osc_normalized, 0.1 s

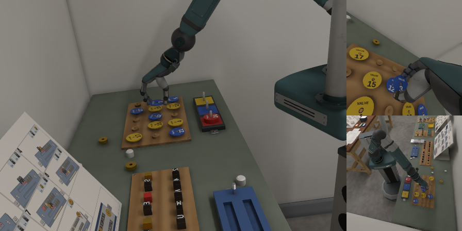R 446 438 75, 1 1 -100, 68 73 1, 43, tips 15 16 124, 21 75 126, 4 74 125. Base. Camera -568 743 508, 85 -30 -42, -38 -92 -11

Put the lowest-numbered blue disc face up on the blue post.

[-0.048, -0.141, -0.001, 0.003, -0.004, -0.036, 0.41, 0.000, 0.000, 0.000, 0.000, 0.000, 0.000, 0.000, 0.000, 0.000, 0.000, 0.000, 0.000]
